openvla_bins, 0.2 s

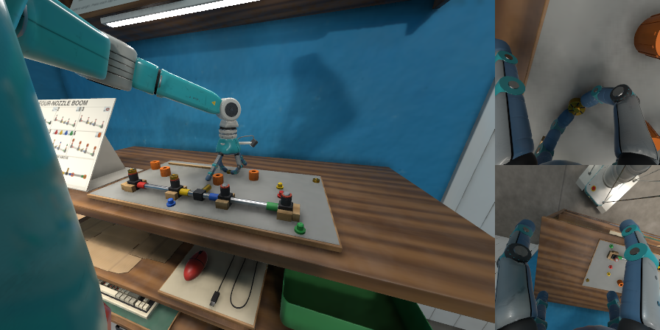R 264 -160 76, 0 95 32, -68 -24 69, 126, tips 0 -73 123, 72 0 123, 0 72 123, -72 0 123. L -65 28 587, -1 94 33, 81 20 -56, 17, tips 0 15 112, 94 0 111, 0 -16 112, -96 0 109. Base. Head 47 19. Camera 234, 0 -95 -33

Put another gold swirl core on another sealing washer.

128 128 128 128 128 128 255 128 128 128 128 128 128 128 128 128 128 128 128 128 128 128 128 128 128 4 128 129 126 126 128 129 128 129 125 129 128 129 128 128 128 128 128
